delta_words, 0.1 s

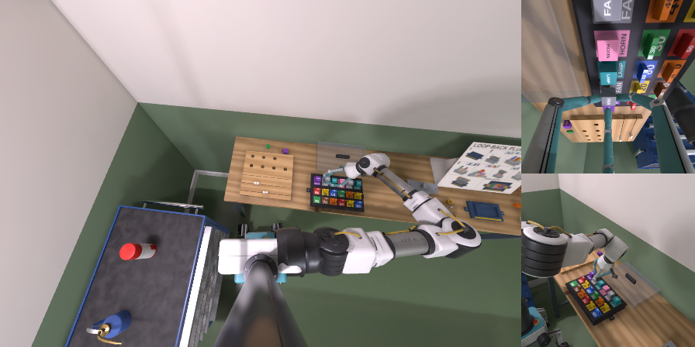R 370 1037 372, -49 87 5, -54 -26 -80, 26, tips 0 -20 199, 19 12 199, -14 8 198. Base. Camera 1112, -1 93 36, 100 1 0

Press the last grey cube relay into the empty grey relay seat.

R left 2 down 3 close 15t500504499i496495498m500500500
